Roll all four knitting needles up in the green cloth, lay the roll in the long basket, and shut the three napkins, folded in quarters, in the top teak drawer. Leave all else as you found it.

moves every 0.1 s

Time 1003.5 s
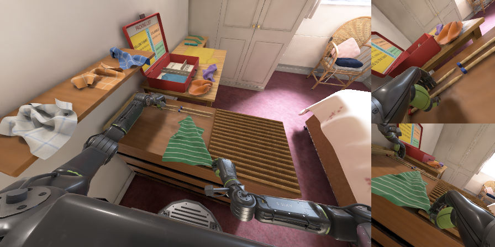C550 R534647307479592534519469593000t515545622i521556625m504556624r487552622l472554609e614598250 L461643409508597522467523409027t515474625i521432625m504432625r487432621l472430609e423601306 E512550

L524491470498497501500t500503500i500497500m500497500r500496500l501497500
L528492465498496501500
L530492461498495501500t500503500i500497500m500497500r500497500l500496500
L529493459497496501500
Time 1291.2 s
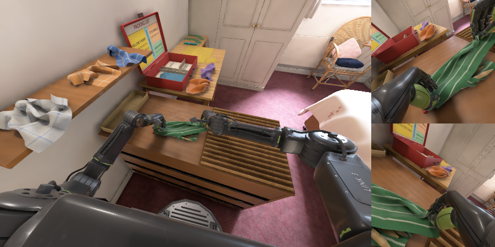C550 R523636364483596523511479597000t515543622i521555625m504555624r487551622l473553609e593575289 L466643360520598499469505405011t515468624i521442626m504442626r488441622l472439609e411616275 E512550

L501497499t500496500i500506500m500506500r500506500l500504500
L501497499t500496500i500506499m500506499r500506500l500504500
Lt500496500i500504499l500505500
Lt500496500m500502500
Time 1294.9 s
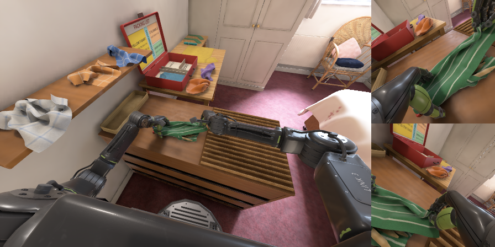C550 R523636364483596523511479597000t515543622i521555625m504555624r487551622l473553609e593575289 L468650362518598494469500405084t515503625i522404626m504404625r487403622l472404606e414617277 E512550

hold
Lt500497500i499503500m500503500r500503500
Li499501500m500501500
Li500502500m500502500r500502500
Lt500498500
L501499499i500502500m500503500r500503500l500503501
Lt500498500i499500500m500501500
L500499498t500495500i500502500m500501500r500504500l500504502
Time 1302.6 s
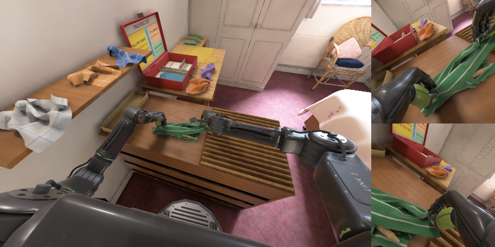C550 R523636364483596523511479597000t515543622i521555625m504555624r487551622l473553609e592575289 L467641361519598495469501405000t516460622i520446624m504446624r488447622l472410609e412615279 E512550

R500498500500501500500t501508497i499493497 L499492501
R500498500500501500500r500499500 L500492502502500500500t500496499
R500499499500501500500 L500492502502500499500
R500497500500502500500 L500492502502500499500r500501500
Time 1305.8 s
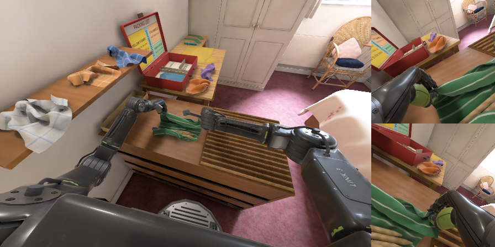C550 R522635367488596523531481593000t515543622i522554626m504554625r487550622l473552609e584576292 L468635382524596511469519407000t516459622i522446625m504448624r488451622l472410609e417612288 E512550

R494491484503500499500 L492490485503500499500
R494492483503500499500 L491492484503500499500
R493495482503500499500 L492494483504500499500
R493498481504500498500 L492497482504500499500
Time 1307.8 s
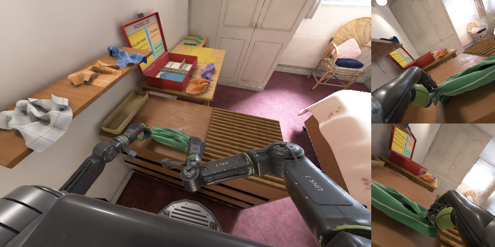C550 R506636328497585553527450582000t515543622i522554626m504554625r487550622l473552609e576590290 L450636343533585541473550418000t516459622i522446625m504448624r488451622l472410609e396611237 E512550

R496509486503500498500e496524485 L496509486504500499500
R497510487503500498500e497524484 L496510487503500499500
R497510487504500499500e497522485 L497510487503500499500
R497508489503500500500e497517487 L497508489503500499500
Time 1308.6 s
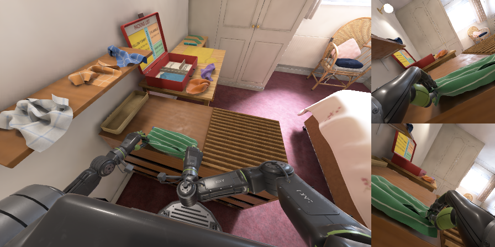C550 R504642321499581558526444579000t515543622i522554626m504554625r487550622l473552609e573604281 L448642336535582546474556421000t516459622i522446625m504448624r488451622l472410609e393606228 E512550

hold
hold
R501500500
hold
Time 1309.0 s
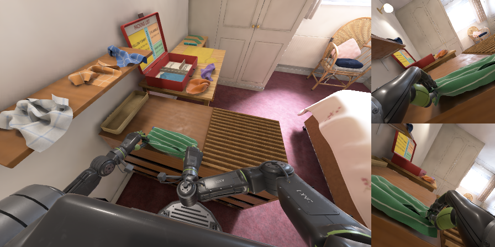C550 R504642322499581558526444579000t515543622i522554626m504554625r487550622l473552609e573604281 L448642336535582546474556421000t516459622i522446625m504448624r488451622l472410609e393606228 E512550

L501499501
hold
hold
hold
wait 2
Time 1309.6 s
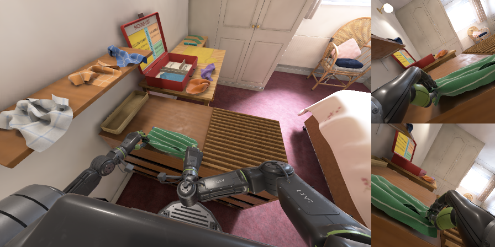C550 R504642321499581558526444579000t515543622i522554626m504554625r487550622l473552609e573604280 L448642337535582546474556421000t516459622i522446625m504448624r488451622l472410609e393606229 E512550

R501502501 L502502501
R501505502499500500500e502505494 L502505502499500500500
R501507502498500500500e503508491 L502507503
R502508501498500501500e502508492 L501507503498500501500
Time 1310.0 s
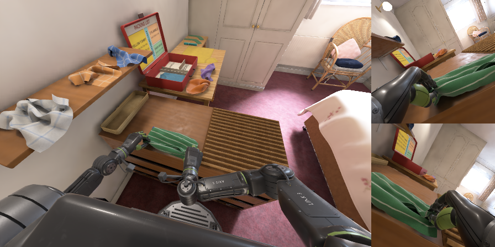C550 R504645322499582557526446580000t515543622i522554626m504554625r487550622l473552609e574606278 L448644337535582545474555421000t516459622i522446625m504448624r488451622l472410609e393607230 E512550

R501507501e502507493 L501506503
R501505500t501508497e501507492 L502504502i499505498l500501500
R501502500t501505499i499495498m500499500r500502500l499502500e501506493 L501502500t500496499i499503499m501500500r499498500l499508502
Rt500496501i499501499m500504500r500507500l499506500e501505494 L501501500499500500500t500503501i499498500m500495501r499492500l500518502
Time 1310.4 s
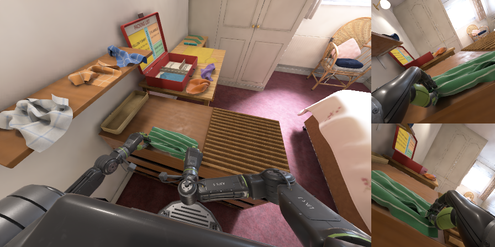C550 R504647322499583556527447580000t515542623i521555626m504554625r487551622l472553609e575609275 L449647338535583544473553420000t515459623i521446625m504448624r487449622l471415610e394608231 E512550

Rt500491502i500505500m500506501r500508500l500509500 Lt500507502i500494500m500492501r500492500l502523500
Rt500491502i500505500r500508500l500508500 Lt500508502m500493501l501516499
Rt500494501l500505500 Lm500496500r500495500l501508499
Rm500501500 Ll500503499
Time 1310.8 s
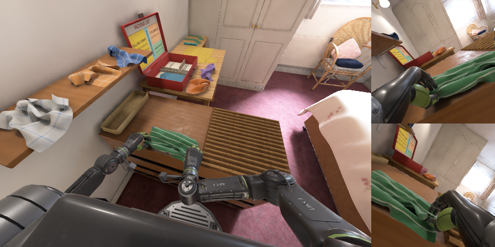C550 R504647322499583556527446580012t515533625i521560625m504560626r487560622l472562609e575609274 L449647338535583543473553419011t515467625i521440625m504440625r487441622l473436610e394608231 E512550

R501500500499500500500l500501500
Rt500497500i500503500m500503500r500504500l500504500 Lt500503500i500497500m500497500r500496500l499498500
hold
Ll500498500
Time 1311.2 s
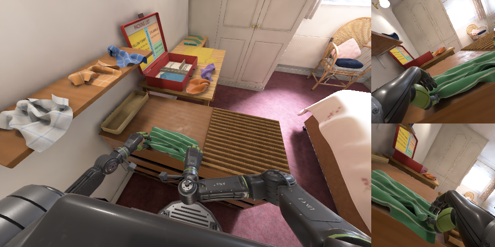C550 R504647322499583555527447581018t515530625i521563625m504563626r487564622l472566609e575609274 L449647338535583543473553419017t515470625i521437625m504437625r487436622l472434609e394608231 E512550

hold
Rt500497500i500504500m500504500r500503500l500503500 Lt500503500i500497500m500497500r500497500l500497500
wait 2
Lm500499500
R500499500t500497500i500502500m500502500r500503500l500503500 L500499499t500503500i500497500m500497500r500497500l500497500
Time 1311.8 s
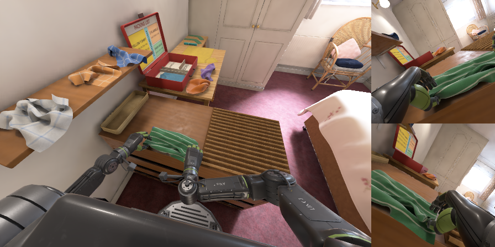C550 R504647322499583555527447581024t515528625i521567625m504567626r487567622l473569609e575609274 L449647338535583543473553419023t515472625i521434625m504434625r487433622l472432609e394608231 E512550

R499497498i500502500m500502500e500503496 L500497498m500497500
R499494496499500501500t500495500i500504500m500504500r500504500l500504500e500505494 L500493496499500501500t500505500i500495500m500495500r500495500l500495500
R498490493498500501500r500503500l500503500e500504496 L499490493498500501500
R497487493497500501500t501495500i500504500m500504500r500504500l500504500e499504496 L499488491497500501500t500505500i500495500m500495500r500495500l500495500
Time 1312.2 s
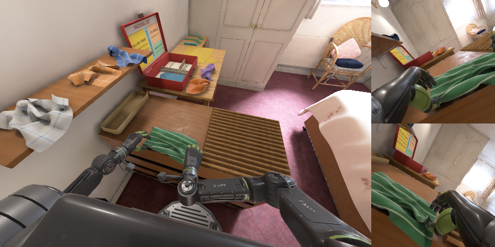C550 R503644320498585553527449582033t514523625i521571625m504571626r487572622l473574609e575611273 L448644336534584542473551418033t515477625i521429625m504429625r487428622l472426610e394608229 E512550

R497486494497499501500i500504500m500504500r500504500l500504500e498503497 L500486493496500501500
R498488496496500501500t500496500i500504500m500504500r500504500l500504500e499500500 L501487496496500501500t500504500i500496500m500497500r500497500l500496500
R497490501495500502500 L503490500495500502500m500498500
R495490507495500502500t500497500i500502500m500502500r500502500l500502500 L506491505494500502500t500503500i500498500m500498500r500498500l501498500
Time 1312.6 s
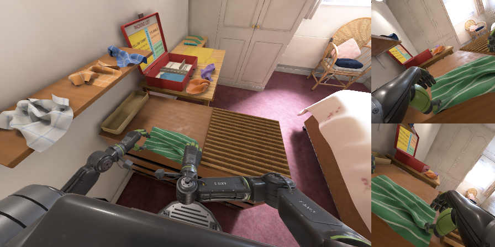C550 R502640319496587548528454585042t515519625i521575625m504575626r487576622l473578609e574611273 L448640335532587537472546416041t514481625i521425625m504425625r487424622l472422610e395608229 E512550

R494491512493500502500 L509491509493500502500
R492492516492500503500t500498500i500502500m500502500r500502500l500502500 L512491512492501503500t501502500i500498500m500498500r500497500l500498500
R491492519492500503500i500502500 L513492515492500503500m500498500r500498500
R490492521492500503500t500498500i500503500m500503500r500502500l500502500 L514492517492500503500t500502500i500498500m500497500r500498500l500498500
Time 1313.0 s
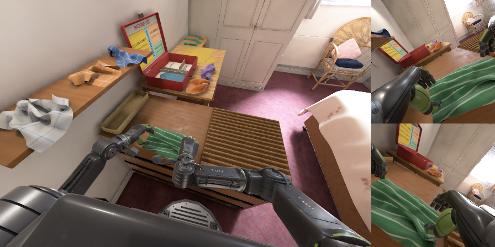C550 R497637327492593537529467590046t515516625i521578625m504577626r487578622l473580609e571609276 L453636340529593525470533410046t515484625i521422625m504422625r487422622l472420610e397612239 E512550

R490493521492500503500t500498500l500502500 L514493516492500503500t500502500m500498500
R491493519492500503500t500497500i500502500m500502500r500502500l500503500e489491512 L512493515492500503500t500503500i500498500m500498500r500498500l500498500
R493494515494500502500l500502500 L511494512494500502500
R495495511496500501500 L508495509496500502500
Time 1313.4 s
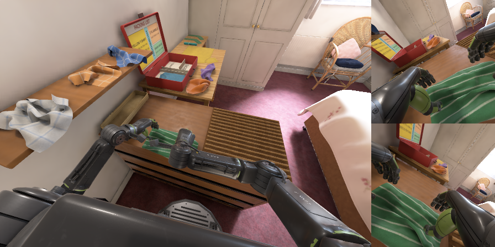C550 R493635334489596526530478593051t515514625i521580625m504580626r487580622l473583609e566606280 L458634346525596515469522408051t515486625i521421625m504420625r487420622l472418610e400615253 E512550

R497497505498500501500 L505497504498500501500
R500498501
hold
L501499499500500500500
Rl500499500
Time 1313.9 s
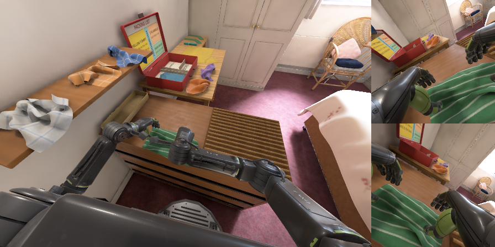C550 R493634335488596525531479593052t515513625i521580625m504580626r487580622l473583609e565605281 L459634347524596514469521407051t515487625i521420625m504420625r487420622l472418610e401615256 E512550

R499502504501500502500 L501501503501500498500
R496505509502499503500t500501500i500499500 L502503507502501496500t500499500m500501500
R494506513503499504500 L504506511503501495500
R493507515503499504500t500502500m500499500r500499500l500499500 L505506513504501494500t500498500r500501500l500501500e507505501
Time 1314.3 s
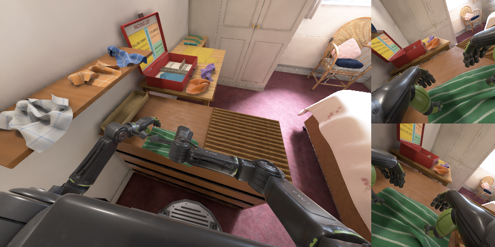C550 R491637339484595528531478593051t515514625i521579625m504580626r487580622l473582609e565606281 L460636350530594516469526408050t515486625i521420625m504421625r487420622l472418610e402616257 E512550

R493508515503499504500t500501500 L505507513504502493500t500499500i500501500e507505501
R493508514503499504500t500501500i500499500 L504507512503501494500i500500501e504503502
R495508511503499504500 L504508509503501495500i500501500m500501500e503502502
R498509508 L503508507r500501500
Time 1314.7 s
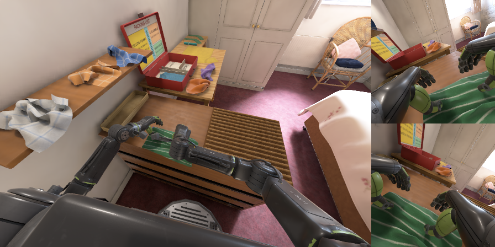C550 R488641345479593531530476592049t515515625i521578626m504579626r487579622l473581609e563606280 L462640355538590519470532410049t515485625i521421625m504421625r487420622l472419610e404617257 E512550

R500511504 L502510504501500499500
R500512501 L501511501
R501512500500500501500 L501513499
R501512500e500501498 L501512499
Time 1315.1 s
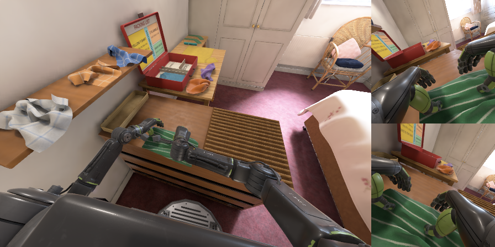C550 R487646346478592531531476592049t515515625i521578626m504579626r487579622l473581609e562608279 L462645356539590520470532410048t515485625i521422625m504422625r487421622l472419610e405618257 E512550

R501511499e500501499 L500511500
R501508499 L500508500
R501504499 L501505499
hold
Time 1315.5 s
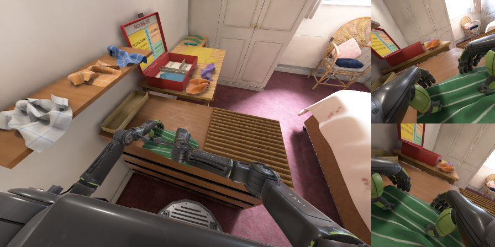C550 R488649346478592531531476592049t515515625i521578626m504579626r487579622l473581609e562608279 L462649357539590520470532410048t515485625i521422625m504422625r487421622l472419610e406618257 E512550

hold
hold
hold
hold
R500499499 L500498499
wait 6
R501499499499500500500m500499500r500498500l500498500 L501499499498500500500r500502500l500502500
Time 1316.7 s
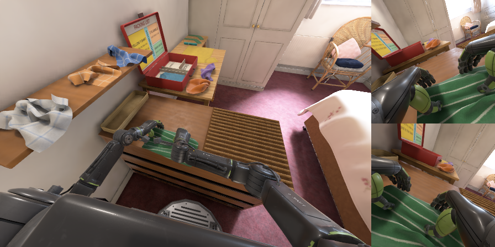C550 R487650346478592531531476592049t515515625i521578626m504579626r487579622l473581609e562608279 L462649356539590519470532410048t515485625i521422625m504422625r487421622l472419610e406618257 E512550

R501500499497500501500t500501500i500499500r500496500l500496500 L501500500496500501500t500495499i500502500m500501499r500506500l500506500
R501500500496500502500t500505499i500497499m500498499r500494500l499494500 L501501500495500502500t500491499i500504500m500503500
R501501500496500502500t501509499i500495499m500497499r500495500 L501501500495500502500t500491499i500505500l500504500
R501501499497500501500t501509499i500495500r500496500l500497500 L500500500496500502500t500493499i500504500m500503500r500503500l500503500
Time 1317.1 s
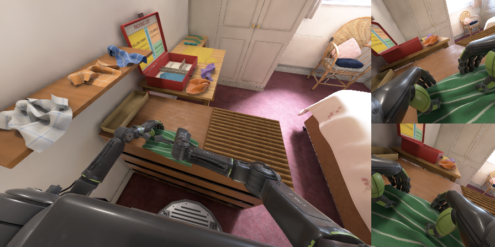C550 R487650346476594526531482593039t516521624i521574625m504576625r487574622l472575609e562608279 L462649356537592513469525408036t515477624i521426625m504424625r487427622l472425610e406618260 E512550

R500500499497500501500m500497500r500497500l500497500 L500500501497500501500t500495500i500504500m500504500r500504500l500504500
Rt500505499i500496500m500497500r500496500l500496500 Li500503500r500504500l500504500
R500500499500500500500t500504500i500496500m500496500r500495500l500496500 L501500499500500500500t500498500i500503500m500503500r500504500l500504500
R501501499502500499500r500495500l500497500 L501501499501500500500t500497500i500504500m500503500r500505500l500504500
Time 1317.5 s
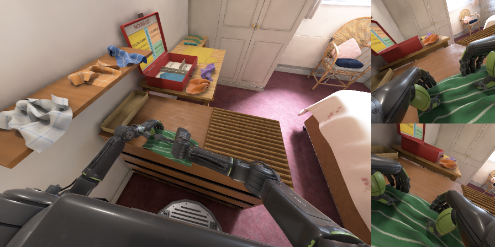C550 R487650346476594525531483594029t516526623i521569625m504572625r487571622l472571609e562608279 L462649357536592512469524408028t515473623i521430625m504428625r487430622l472430610e406618261 E512550

R501501500i500498500m500497500l500497500 L501501499502500499500t500497500m500503500
R501501500502500500500t499503500i500498500m500497500l500497500 Lt500496499i500503499m500503499r500505500l501502500
Rt499503500i500497500m500497500l500497500 L501501499501500500500t500496499i500503499m500504499r500506499l501503500
Rt500505499i500497499m500497500l500497500 Lt500496499i500503500m500503500
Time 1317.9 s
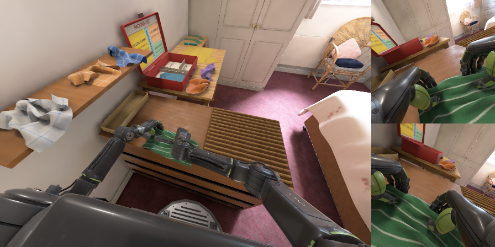C550 R487650347477593527531481593023t515529624i521566625m504568625r487568622l472567609e562608279 L462649358537592514469526409020t516469623i521434624m504433624r487433622l473434610e406618260 E512550

Rt500505499i500496499m500497500r500499500l500497500
Rt500504499m500497500 L501501499499500500500t500498500
R501500500l500498500 Lt500498500m500501500r500505500l500502500
R501499500499500500500t500502499i500498500r500499500l500498500 L501501499499500500500t500497500i500501500m500502500r500506500
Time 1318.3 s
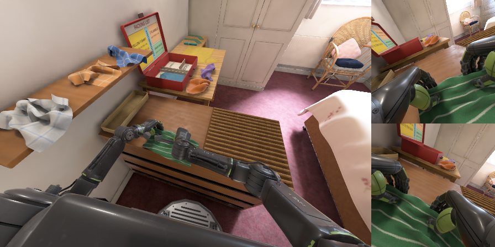C550 R488650347477593527531481593017t516533623i521563624m504567625r487567622l473564609e562608279 L462649358537592514469526408019t516469623i521436625m504434625r487433622l473435610e406618261 E512550

Rm500497499 L501501499
R500499499499500501500t500502500r500499500 L501501499499500500500i500502500r500504499l500502500
Lt500496499m500501500r501505498
Rr500499500 L501501499499500500500t500495499m500502500
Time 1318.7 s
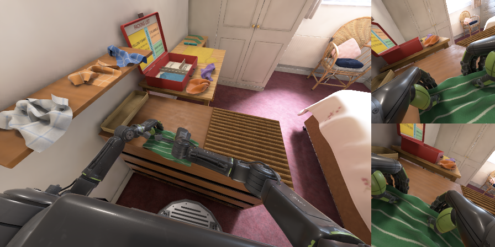C550 R488650347476594526531482593015t516534623i521562624m504566625r487566622l473563609e562608279 L462649358537592513469525408017t516469624i521438625m504436625r487435622l473438610e406618261 E512550

Rt500502500i500498500m500497500l500499500 Li500501500r500503499l500501499
L501501498499500500500i500501500
Rt500503500r500499500l500499500 Lt500495499i500501500m500501500l500501500
Rt500504499i500497499m500497499l500498500 L501501499t500495499i500501500
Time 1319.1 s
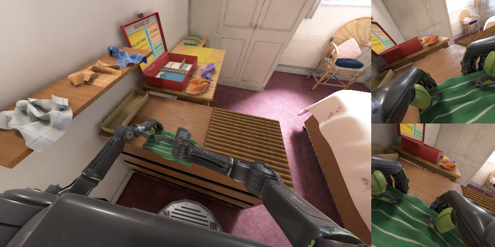C550 R488650347476594526531482593014t516534623i521562625m504565625r487566622l473562609e562608279 L462649358537592512469525408014t516468624i521439625m504438625r487434622l472438609e406618261 E512550

R501500500m500496499r500499500 Ll500502500
Lt500495499i500501500m500501500
Rr500499500
Rr500499500 Lt500494499i500501500
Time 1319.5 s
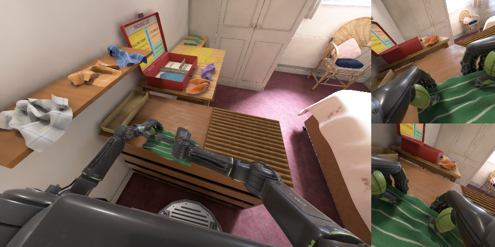C550 R488650347476594526531482593014t516534623i521562625m504564625r487565622l473560609e562608279 L462649358537592512469524408013t516468624i521440625m504439625r487434622l472439609e406618261 E512550

Lm500501500l501502500
R500500500499500500500t500506498i499496499r500498499 Li500501500
R500499500498500501500 L501500499498500501500i500501500m500502500
R500499500496500501500t500506498i500495499 L501500500496500502500t500493499
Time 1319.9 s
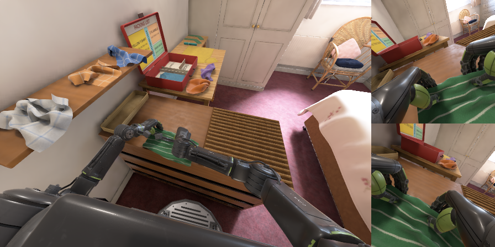C550 R488650347475594524531484594013t516535623i521562625m504564625r487563621l473560609e562608279 L462649357536593510469522408012t516467624i521440625m504439625r487434622l472440609e406618262 E512550

R501498500495500502500 L502499500495499502500t500494498i500502499l500502500
R501498500495500502500 L501498500494499502500t500493498m500502499
R501497501495500502500 L502497500494500502500t500493498i500503499l501502500
R500497501495500502500t500506499m501498500 L501497501494500502500t500492498m500502499
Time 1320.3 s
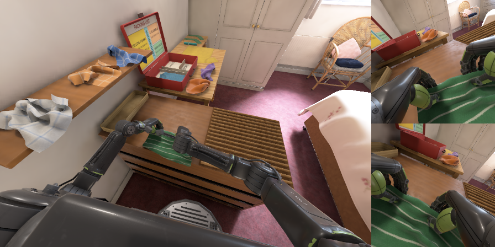C550 R488649347473595517531492595012t516536623i521562625m504562625r487563621l473560609e562607280 L462648357533594503468514406011t516466624i521440625m504440625r487436622l472442610e406617266 E512550

R500497501495500502500 L501496500494500502500t500493498
R501497500494500502500m500498500l500499500 L501496500494500502500t500496499i500502500m500501500
R501497500494500502500t501507498i499494498m500497499l500498500e500494505 L502497500493500502500
R501497501494500502500i499493499 L502497501493500502500
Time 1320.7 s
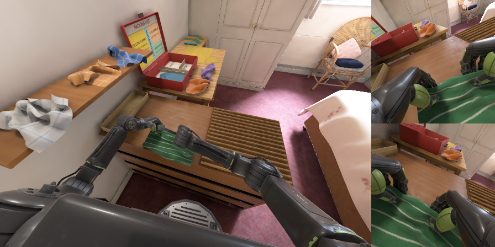C550 R488649347470595508532502595011t515536623i521562625m504561625r487563621l473559609e562605281 L462647358530595493468503405011t516466624i521440625m504440625r487437622l472442610e407615271 E512550

R501497502494500502500 L502496501493500502500t500495499
R501497502493500502500 L501497501492500502500
R501497501493500502500t501508498i500493498l500499500 L501497501492500503500m500502499
R501496501493500503500 L502497501493500503500l501501499
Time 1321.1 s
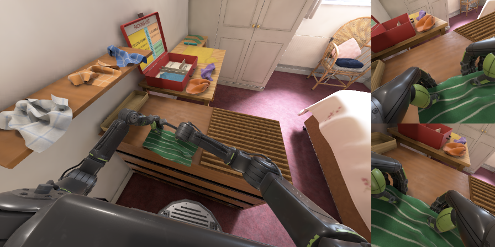C550 R488648348467594498531513594011t515535624i521561626m504561625r487563621l473558609e561603283 L462647358526595481468490406011t516466624i521440625m504440625r487437622l472442610e408614277 E512550

R502497501494500503500m500497500 L502497501493500503500
R502497502494500502500t501509497l500499500 L501497501493500502500
R501497501494500502500i500493498m500496499 L501498500493500502500
R501497501495500502500 L501498500494500502500
